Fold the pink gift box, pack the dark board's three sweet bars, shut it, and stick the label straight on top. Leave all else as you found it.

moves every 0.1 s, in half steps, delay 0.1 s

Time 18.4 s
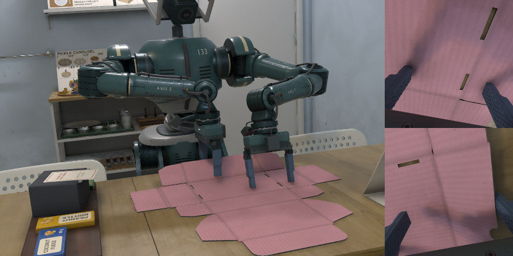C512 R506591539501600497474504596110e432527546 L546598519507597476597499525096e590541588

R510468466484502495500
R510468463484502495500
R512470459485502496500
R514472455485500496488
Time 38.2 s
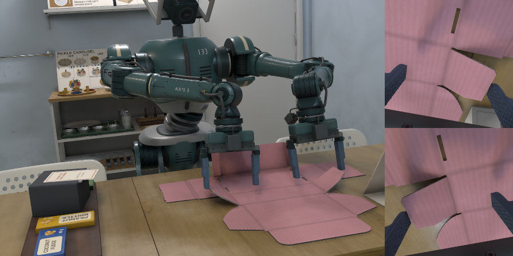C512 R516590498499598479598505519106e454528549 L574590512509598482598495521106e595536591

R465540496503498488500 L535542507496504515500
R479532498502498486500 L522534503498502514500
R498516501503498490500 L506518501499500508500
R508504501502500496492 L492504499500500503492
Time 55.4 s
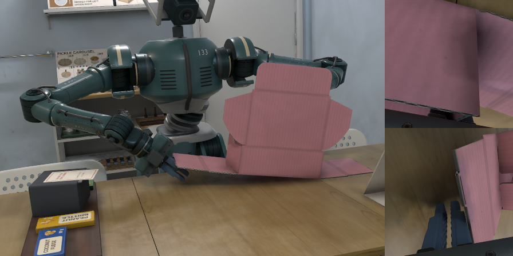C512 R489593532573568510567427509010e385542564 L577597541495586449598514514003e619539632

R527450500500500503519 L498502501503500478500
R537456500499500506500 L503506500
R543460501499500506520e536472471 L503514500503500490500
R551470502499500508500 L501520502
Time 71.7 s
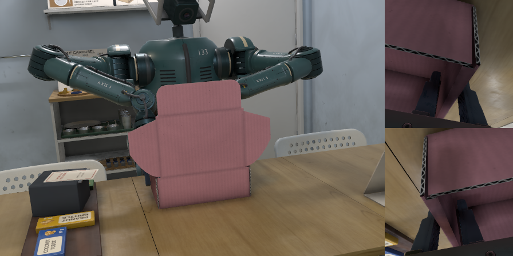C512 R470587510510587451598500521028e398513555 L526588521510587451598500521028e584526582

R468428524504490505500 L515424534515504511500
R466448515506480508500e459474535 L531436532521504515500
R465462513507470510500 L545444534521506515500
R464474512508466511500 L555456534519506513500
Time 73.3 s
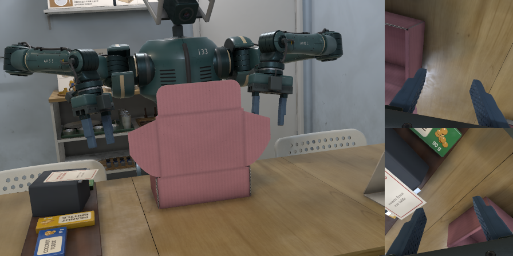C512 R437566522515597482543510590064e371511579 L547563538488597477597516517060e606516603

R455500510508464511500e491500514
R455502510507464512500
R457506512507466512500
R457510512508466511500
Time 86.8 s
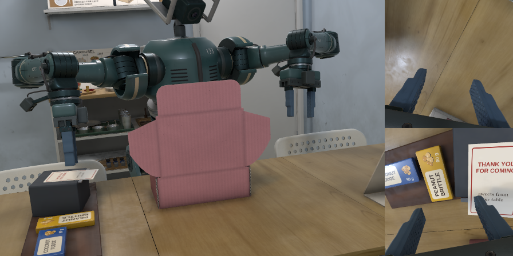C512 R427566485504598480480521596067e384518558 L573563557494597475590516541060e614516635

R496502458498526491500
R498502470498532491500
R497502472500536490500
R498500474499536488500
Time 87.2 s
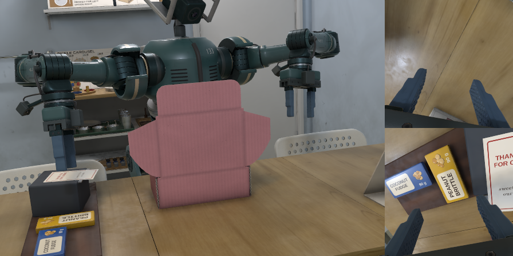C512 R426567477506597478500522598073e388517554 L573563557494597475590516541060e614516635

R498502474499534488500
R497502475499534488500
R498502474499534488500
R498502474500534490500
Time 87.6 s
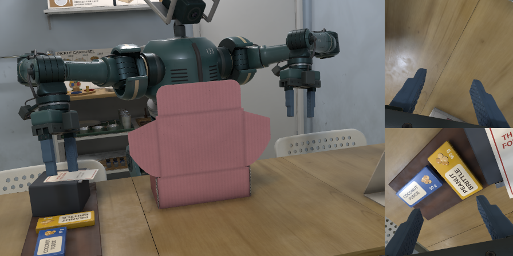C512 R426567471508597476528520594073e390517552 L573563557494597475590516541060e614516635

R498502474500536490500
R498502474497536490500e513490491
R497504475497534490500e511492492
R497504475499534488500
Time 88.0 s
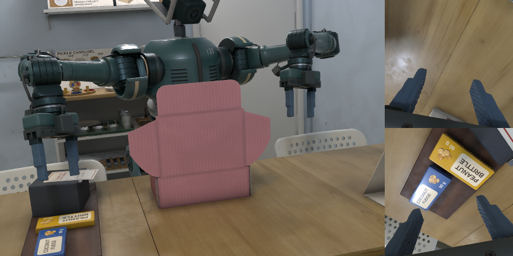C512 R426568465509596474553518583073e394516550 L573563557494597475590516541060e614516635

R497508475500534490500
R499508476500534490500
R499508476499536488500
R496512478499536488500
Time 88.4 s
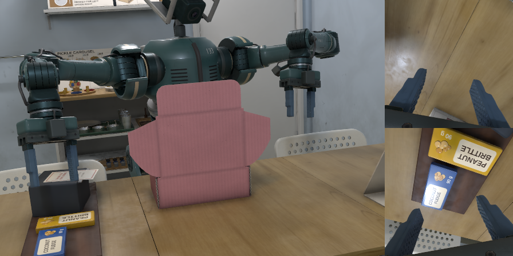C512 R425569460510595471574513566073e397516547 L573563557494597475590516541060e614516635

R497516480499534488500
R499518481499534488500
R498520484500534490500
R499524486500534490500
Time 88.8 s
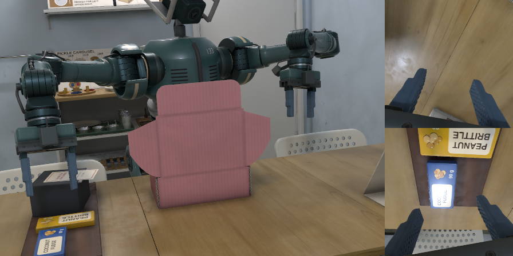C512 R425572455510594468590506544073e399517545 L573563557494597475590516541060e614516635

R499540481498526491500
R497552480498518494500
R499536486499510498500
R501512494
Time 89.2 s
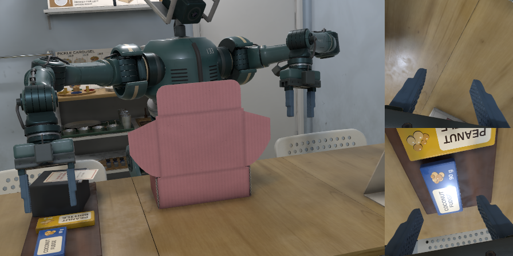C512 R424580451509593465597500525073e402521543 L573563557494597475590516541060e614516635

hold
hold
hold
hold
R493534498e506508495
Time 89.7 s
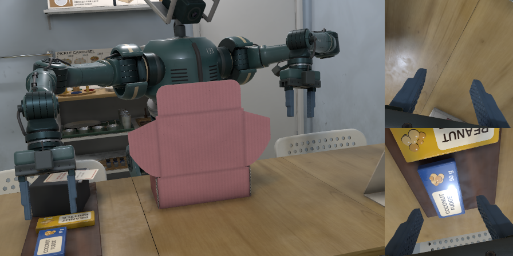C512 R424582450508593465597500523073e403521542 L573563557494597475590516541060e614516635

R488568494e515520489
R491568494
R499544498
R501522502
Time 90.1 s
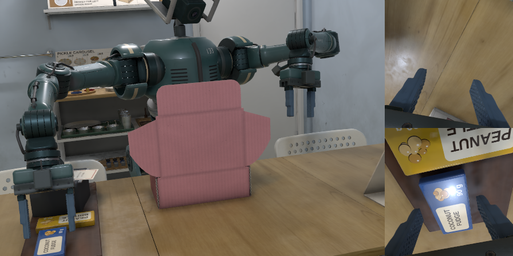C512 R422592450508593465597500523073e406525541 L573563556494597475590516541060e614516635

hold
hold
R500502500502500499474
hold
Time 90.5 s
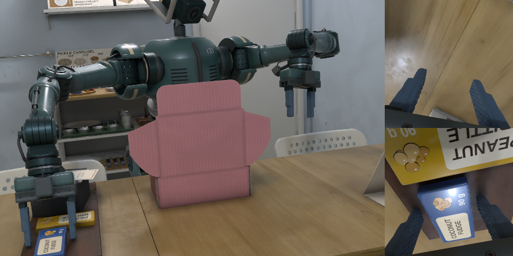C512 R423595450508593465597500523073e406526541 L573563557494597475590516541060e614516635

hold
hold
R502502499
hold
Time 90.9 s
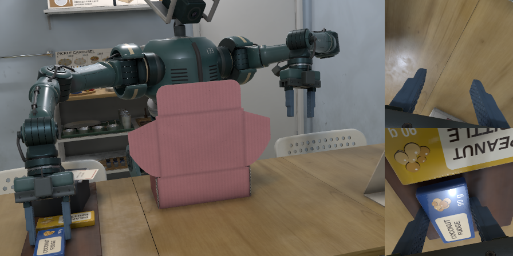C512 R422595450508593465597500523054e406526541 L573563557494597475590516541060e614516635

hold
R500502500500500500490
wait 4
R506460505
R513416511
R516396518499498498500
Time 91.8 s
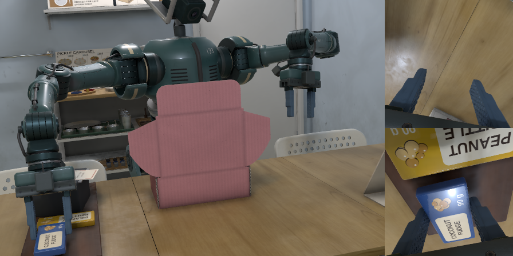C512 R423589450508593465597500523054e405525541 L573563556494597475590516541060e614516635

R516404528500492500500
R516424543500480500500
R519442556500470500500e454480536
R518460569500464500500
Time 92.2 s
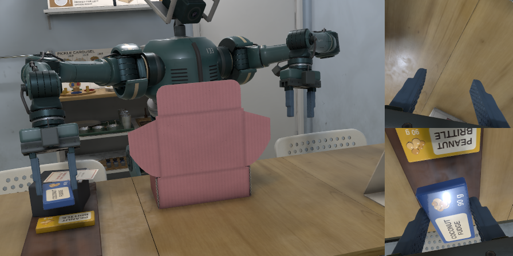C512 R427571458512593466594500533054e397518546 L573563557494597475590516541060e614516635

R518474579500462500500
R518486581500462500500
R519492583502462499500
R517496584503462500500
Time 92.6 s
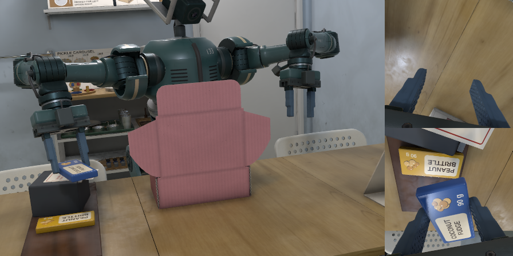C512 R431566475521593470582500558054e386518556 L573563557494597475590516541060e614516635

R516496583500464500500
R517498584500464500500
R520500585502462499500
R526502580502462499500
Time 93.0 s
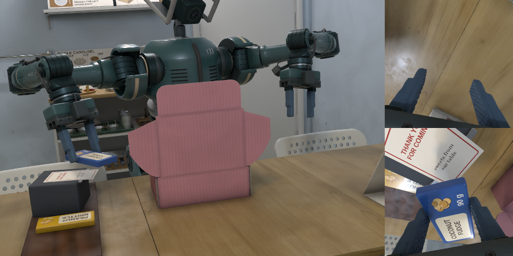C512 R434565491527593476566501575054e378523565 L573563557494597475590516541060e614516635

R536504576500462500500
R551506562500462500500
R566506549503462500500
R576506536503462500500
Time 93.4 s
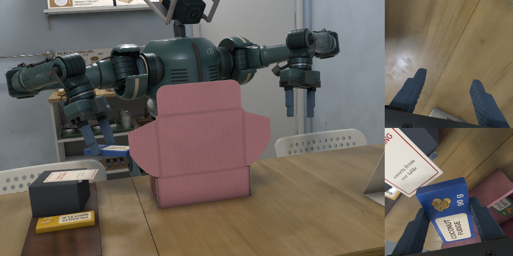C512 R444566508533593486539501592054e375526570 L573563557494597475590516541060e614516635

R582506527500462500500
R584506520499464498500e537468456
R582506517502464499500
R584504513500464500500
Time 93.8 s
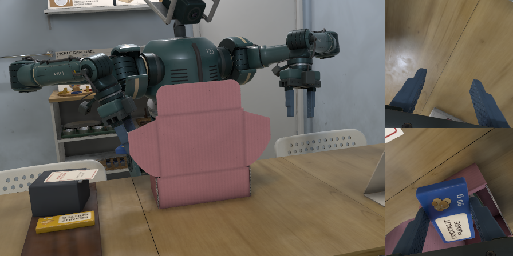C512 R462567513535593496511500599054e381521561 L573563557494597475590516541060e614516635

R581508512500464500500
R584512513499466498500
R584518513500472497500
R585532514500484497500e567486456
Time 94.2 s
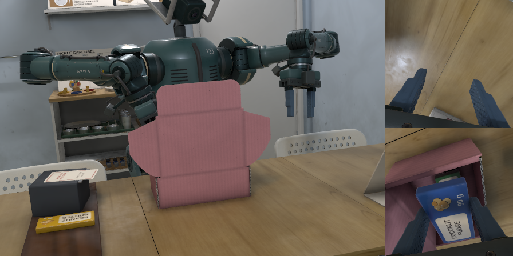C512 R480570516535594505485500599054e393515550 L573563557494597475590516541060e614516635

R577544513
R546532508
hold
R500500500500500500500
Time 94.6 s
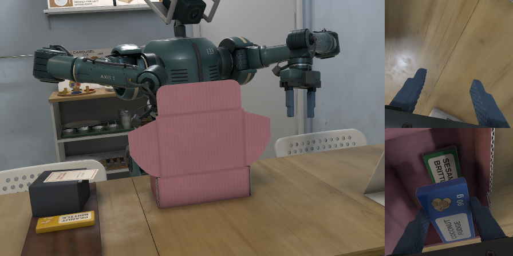C512 R493577519535593507480500598054e405514543 L573563557494597475590516541060e614516635

hold
hold
R498522501
R498546501
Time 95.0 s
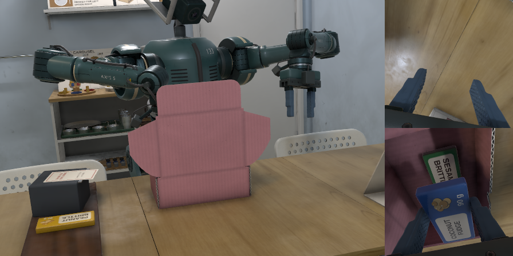C512 R493577519535593507480500598054e405514542 L573563557494597475590516541060e614516635

R500562500
R502566499
R500554500
R500538500500500500513e505506496
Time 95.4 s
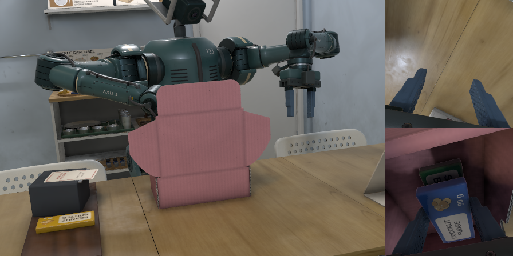C512 R493590519535593507480500598054e406518541 L573563557494597475590516541060e614516635

R500516500
hold
hold
R499494498
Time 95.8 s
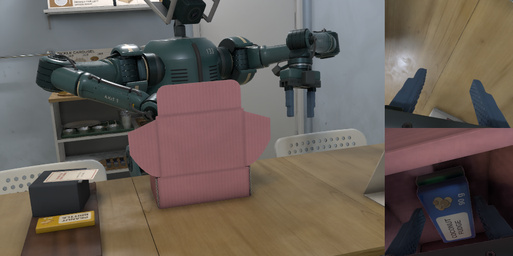C512 R493594519535593507480500598067e407519540 L573563557494597475590516541060e614516635

R500466500
R500434500
R494412499
R486406498e483468515
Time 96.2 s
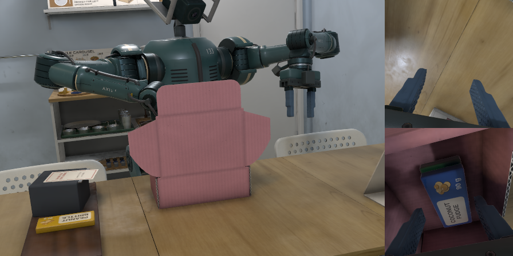C512 R493584519535593507480500598067e406517541 L573563557494597475590516541060e614516635

R462420496498498504500
R437438492499498508500
R416464490498500511500
R405486488498500511500
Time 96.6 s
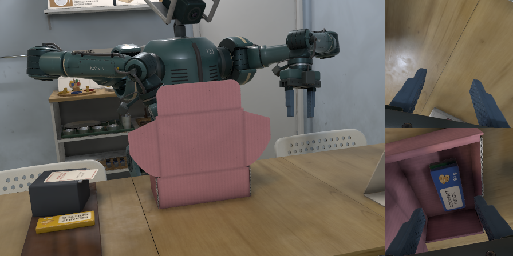C512 R483568517532595506480500598067e400512546 L573563557494597475590516541060e614516635

R401500483498500511500
R400504479498500514500
R403504472498500514500e465510530
R405502468498500511500
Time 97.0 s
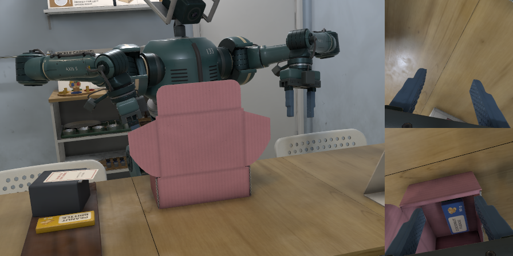C512 R461568513523597505480500598067e389516554 L573563557494597475590516541060e614516635

R404502464497500512500
R408502459498498514500
R412500451498498514500
R419498443497500512500
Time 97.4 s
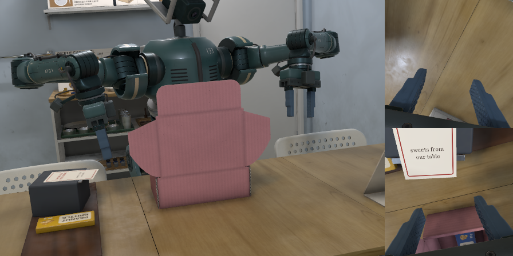C512 R441568505515599503479500598067e383519559 L573563557494597475590516541060e614516635

R428496432497500512500
R441494419497500512500e534476468
R458492409497500512500
R473494406497500512500
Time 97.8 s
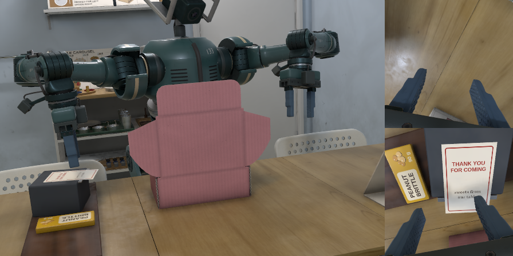C512 R426567489506600502479500598067e386517556 L573563557494597475590516541060e614516635

R483520413497500510500
R489548424498500507500
R494576448
R499588471
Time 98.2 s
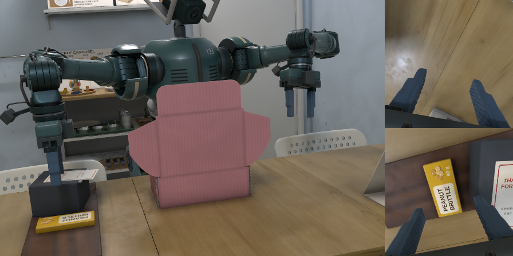C512 R422573472500600501479499598067e400515545 L573563557494597475590516541060e614516635

R502560489
R502520496
hold
hold
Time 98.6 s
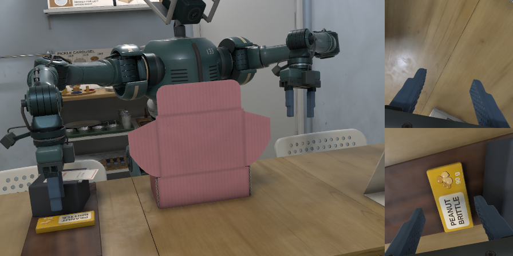C512 R422583470500600500479500598067e404520542 L573563557494597475590516541060e614516635

R493534500e500504500
R485564503
R487566502
R496544501
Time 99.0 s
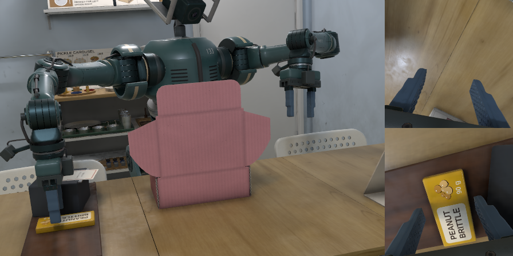C512 R420592470500600500479500598067e404521542 L573563557494597475590516541060e614516635

R502522499
hold
hold
R500500500500500500480
hold
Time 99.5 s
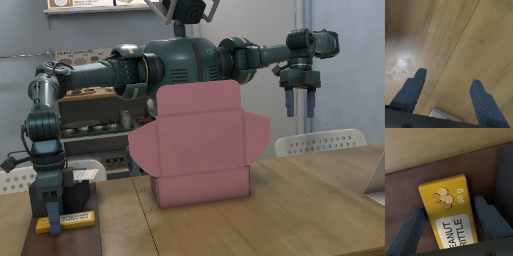C512 R420596470500600500479500598067e405524542 L573563557494597475590516541060e614516635

hold
hold
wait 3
R501500502500500500490
hold
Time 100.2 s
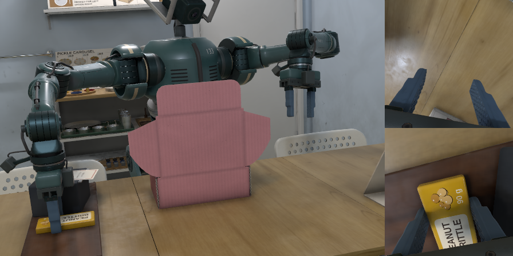C512 R420596470500600500479500598054e405524542 L573563557494597475590516541060e614516635

hold
hold
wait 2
R499454498
R499410498
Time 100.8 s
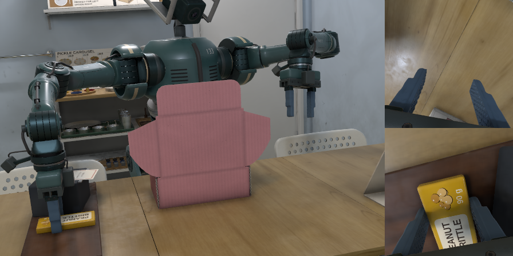C512 R420595471500600501479499598054e404524542 L573563556494597475590516541060e614516635

R501390502
R500398510500500500500e488460511
R501420539e461464531
R502446573
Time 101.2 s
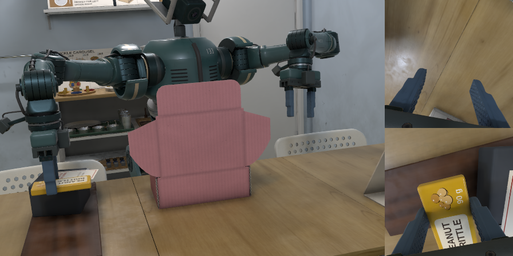C512 R420573472500600500479500598054e402516544 L573563556494597475590516541060e614516635

R507474594
R518492599
R539502593
R560506585
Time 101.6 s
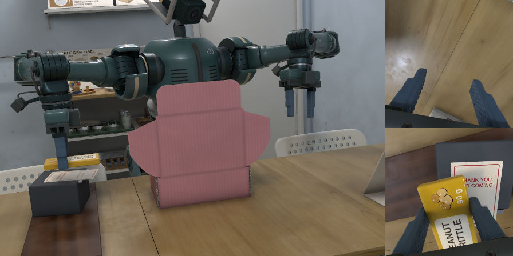C512 R423568492500600499479501598054e387516556 L573563557494597475590516541060e614516635

R576506570
R588508559
R595508549e525480477
R601506543
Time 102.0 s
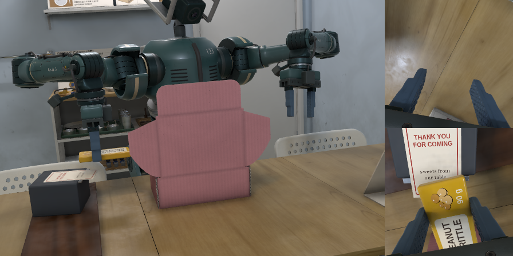C512 R437569505500600500479500598054e384518558 L573563557494597475590516541060e614516635

R602506537502502499500
R602506531
R603504526e565470457
R604504520
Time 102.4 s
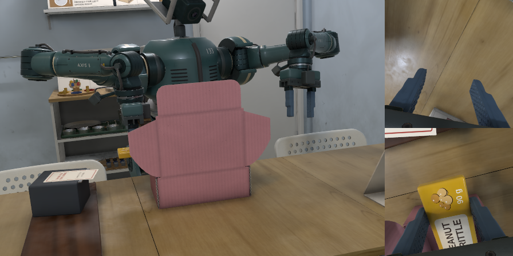C512 R459570513500600500480500598054e394513550 L573563557494597475590516541060e614516635

R605504517
R605508515
R597524513e582490467
R585538512e579498472
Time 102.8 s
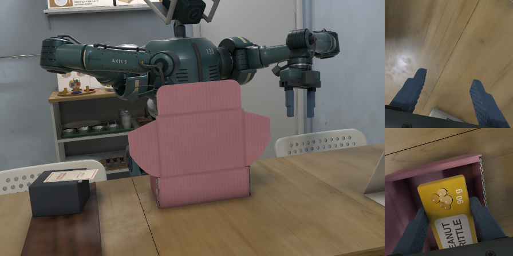C512 R484572517500600500480500598054e411508541 L573563557494597475590516541060e614516635

R549528509
R515510504
hold
hold
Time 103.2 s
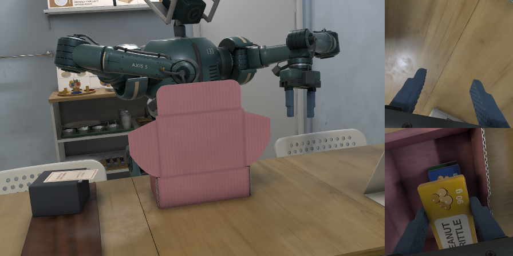C512 R493577519500600500480500598054e422508537 L573563557494597475590516541060e614516635

hold
hold
R499498498
hold
R499500498
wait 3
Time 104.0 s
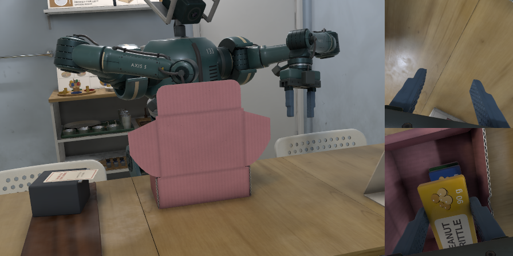C512 R493577519500600500480500598054e422508537 L573563557494597475590516541060e614516635

R500508500
R502522499
R503544500500502500500
R501560502
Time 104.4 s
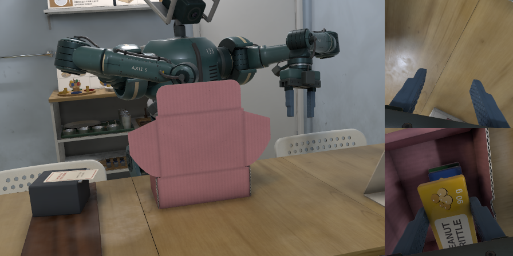C512 R493580518500600500480500598054e422509537 L573563557494597475590516541060e614516635

R500552500
R500538500500500500513
R500518500
R500506500
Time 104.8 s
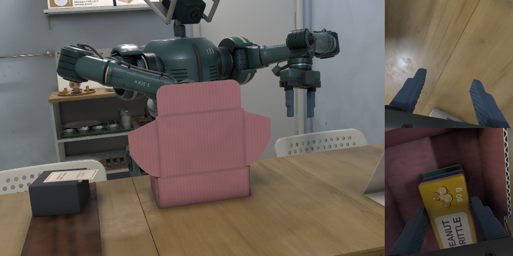C512 R493590519500600500481500598057e423514536 L573563557494597475590516541060e614516635

hold
R500494500
R500466500e496478505
R497434500500500497483
